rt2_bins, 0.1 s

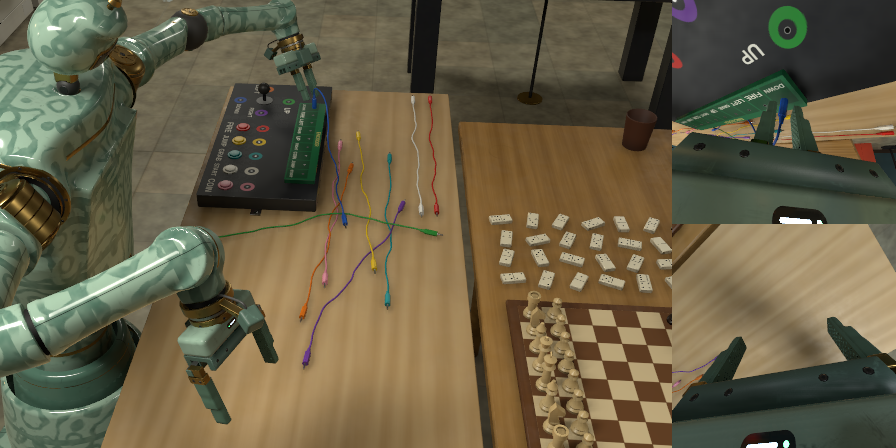R 485 -444 1002, 32 -13 -94, -39 -92 -1, 110. L 445 687 840, 38 -35 -85, 69 73 1, 20. Base. Camera 663 -1176 1840, -6 79 -60, 100 8 1

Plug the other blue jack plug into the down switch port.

0 128 128 128 128 128 128 0 126 128 141 131 132 138 208 128 128 128
